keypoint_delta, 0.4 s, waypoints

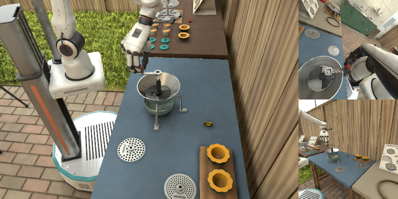R -74 651 870, 0 100 0, -60 0 -80, 13, tips 21 49 176, 34 83 178, 9 84 177, -14 61 79, -31 59 72. Base. Camera 923, -4 70 71, 100 6 0

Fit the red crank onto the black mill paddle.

R494519501503499487518500508t504528490i497484494m499488495r500500500l501500500 B500500500
